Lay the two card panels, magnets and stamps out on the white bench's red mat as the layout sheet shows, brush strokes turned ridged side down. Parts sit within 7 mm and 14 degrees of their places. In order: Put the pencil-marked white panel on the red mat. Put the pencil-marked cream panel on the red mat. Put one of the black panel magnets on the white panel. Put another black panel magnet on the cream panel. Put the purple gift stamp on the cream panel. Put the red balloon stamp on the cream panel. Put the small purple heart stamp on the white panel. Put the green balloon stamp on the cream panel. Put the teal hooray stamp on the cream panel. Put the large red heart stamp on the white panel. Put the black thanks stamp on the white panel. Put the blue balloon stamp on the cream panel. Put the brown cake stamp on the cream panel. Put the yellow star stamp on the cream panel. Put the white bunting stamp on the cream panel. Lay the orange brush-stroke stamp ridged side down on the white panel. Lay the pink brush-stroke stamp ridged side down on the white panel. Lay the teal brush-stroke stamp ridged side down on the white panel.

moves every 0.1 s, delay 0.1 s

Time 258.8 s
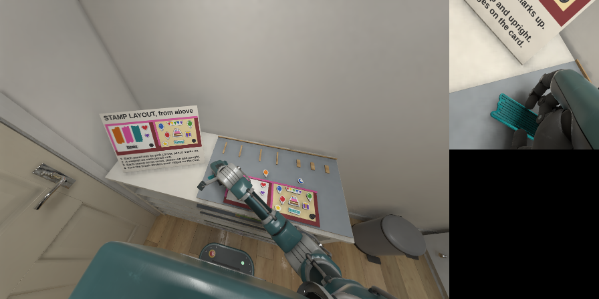C554 R492666331500600501461499592017t517525607i517569608m506544565r490541558l478541552e560633249 E514554

hold
R508490491500494500500
R519481482500487500500
R534481471500479500500
R544488462500473500500e568475484
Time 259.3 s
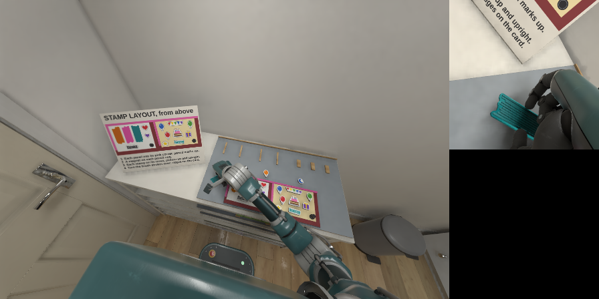C554 R499660324500600502446499584017t517525607i517569608m506545565r490541557l478541552e572630246 E514554

R550494457500469500500
R551498455500467500500
R549503456499468500500
R546508458499470500500
R538514466499476500500
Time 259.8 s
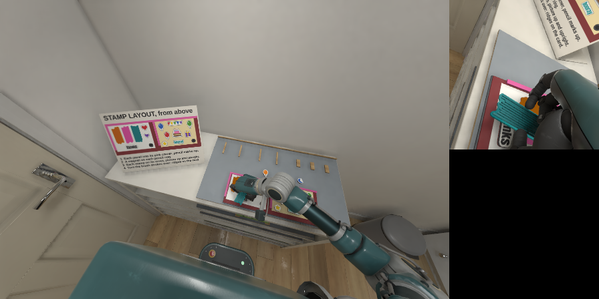C554 R526662300500600502408500538017t517525607i517569608m506545565r490541557l478541552e604609234 E514554

R527518476499482500500
R514519487499490500500
R504516495
R500512498
R499507499
